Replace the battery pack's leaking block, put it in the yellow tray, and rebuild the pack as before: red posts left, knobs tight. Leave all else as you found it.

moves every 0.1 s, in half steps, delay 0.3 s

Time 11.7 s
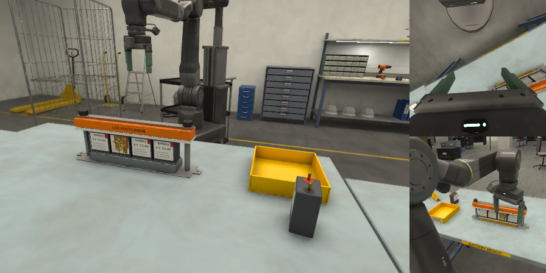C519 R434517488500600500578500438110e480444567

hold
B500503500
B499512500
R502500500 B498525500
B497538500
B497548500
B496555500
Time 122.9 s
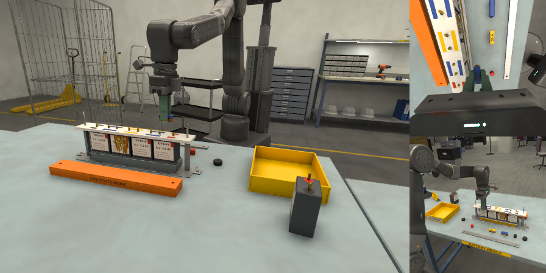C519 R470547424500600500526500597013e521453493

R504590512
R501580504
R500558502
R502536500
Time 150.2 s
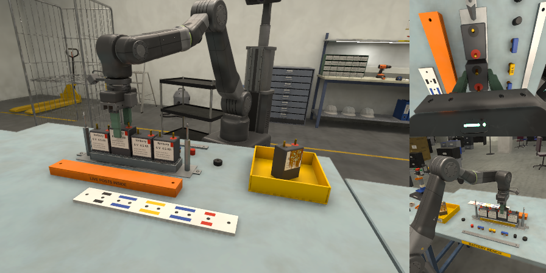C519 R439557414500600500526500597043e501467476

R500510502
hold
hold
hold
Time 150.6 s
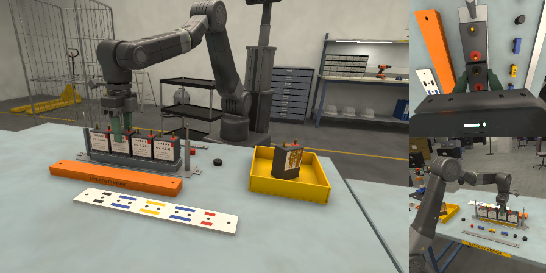C519 R439560414500600500526500597043e500468475

R500498502500500500524
hold
hold
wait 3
R502486502
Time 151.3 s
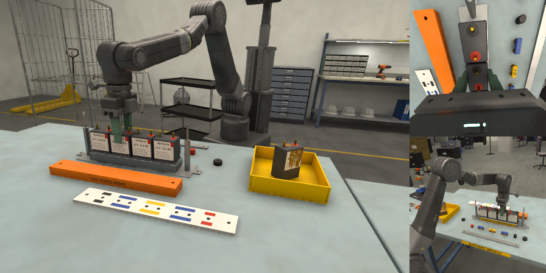C519 R439561414500600500526500597051e500468475

R502464502
R507442493
R515428476
R527438451
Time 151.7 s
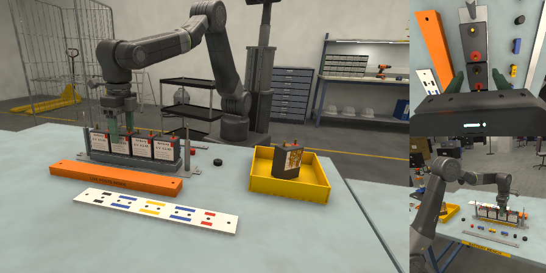C519 R439559414500600500526500597067e500468475

R542464429
R548486416
R550494412
R550498412
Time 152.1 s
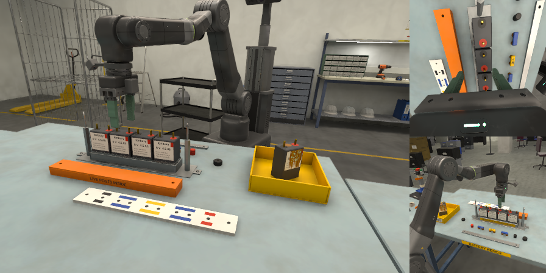C519 R443546406500600500526500597067e503467475

R552500411
R552498411
R550498412
R548506414
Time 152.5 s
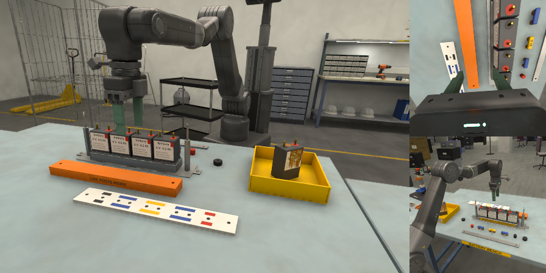C519 R454545387500600501526499597067e506474464

R546518416
R542538427
R532564445
R519582465
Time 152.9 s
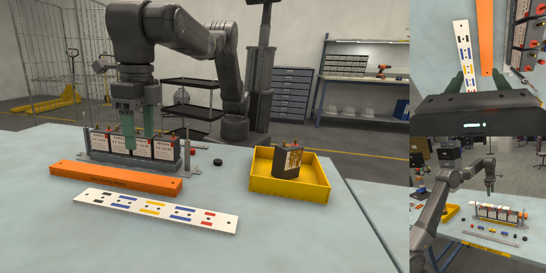C519 R464545370500600501526499597067e510487450

R510592484
R502584498
R500562502
R500538502
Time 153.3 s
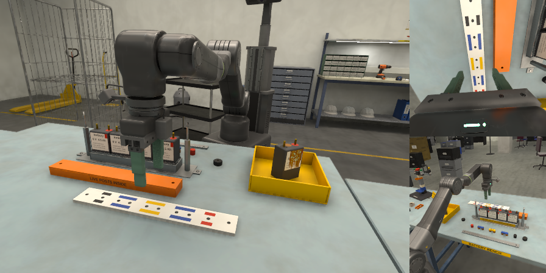C519 R471561356500600501526499597067e512500440

hold
hold
R499498504
hold
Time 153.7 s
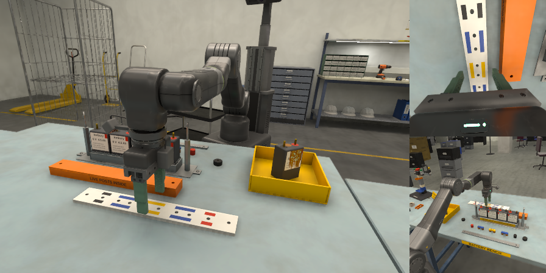C519 R471573356500600500526500597067e512503438

hold
R500506502
R500518502
R500522502
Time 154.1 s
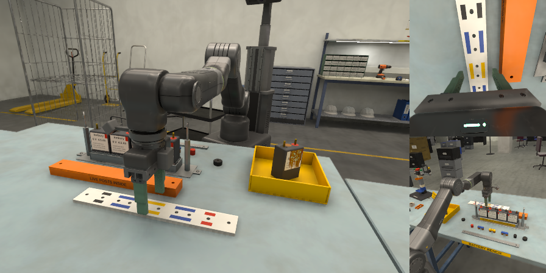C519 R471573356500600500526500597067e512503438

R500518502
hold
hold
hold
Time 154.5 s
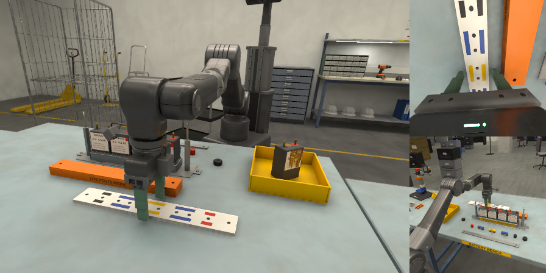C519 R471577356500600500526500597067e512503438

R499498504500500500460
R499498504500500500460
R500498502500500500460
R500498502
R500498502498500500460
R500498502498500500490
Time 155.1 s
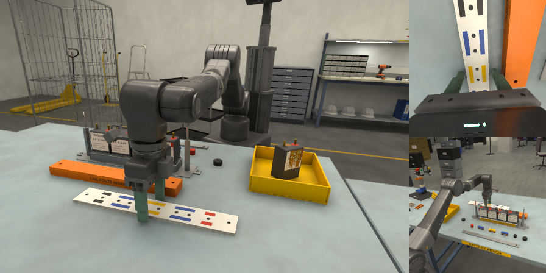C519 R471578356500600500526500597067e512504438

R501486504500500500490
R500464502500500500490
R498434502
R499410506
